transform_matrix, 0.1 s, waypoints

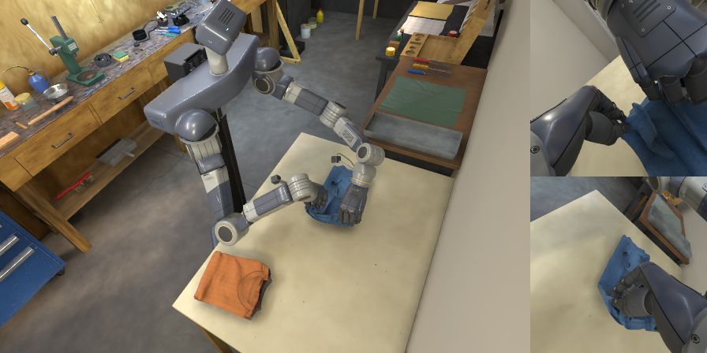R 422 -113 916, 0 -9 -100, -1 100 -9, 0, tips 14 44 124, 22 53 126, 4 55 124, -12 48 121, -28 49 109. L 551 -112 918, 0 -14 -99, -1 99 -14, 0, tips 16 -35 125, 22 -51 126, 2 -49 125, -13 -46 122, -28 -49 109. Base. Camera 715 -729 1859, -41 53 -75, 85 51 -10
right matrix: -1.000 -0.005 0.002 0.422 -0.005 0.996 -0.086 -0.113 -0.002 -0.086 -0.996 0.916; gripper: 0.000; thumb: 0.014 0.044 0.124; index: 0.022 0.053 0.126; middle: 0.004 0.055 0.124; ring: -0.012 0.048 0.121; little: -0.028 0.049 0.109
left matrix: -1.000 -0.011 -0.003 0.551 -0.011 0.990 -0.139 -0.112 0.004 -0.139 -0.990 0.918; gripper: 0.000; thumb: 0.016 -0.035 0.125; index: 0.022 -0.051 0.126; middle: 0.002 -0.049 0.125; ring: -0.013 -0.046 0.122; little: -0.028 -0.049 0.109
base: 0.000 0.000 0.000

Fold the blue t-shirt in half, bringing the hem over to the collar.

right matrix: -1.000 -0.006 -0.002 0.420 -0.005 0.994 -0.105 -0.088 0.002 -0.105 -0.995 0.934; thumb: 0.021 0.081 0.101; index: 0.018 0.029 0.114; middle: 0.005 0.045 0.120; ring: -0.013 0.048 0.122; little: -0.028 0.050 0.109
left matrix: -1.000 -0.012 -0.006 0.550 -0.011 0.987 -0.158 -0.089 0.008 -0.158 -0.987 0.936; thumb: 0.021 -0.077 0.102; index: 0.018 -0.026 0.113; middle: 0.005 -0.038 0.119; ring: -0.013 -0.047 0.122; little: -0.028 -0.050 0.109
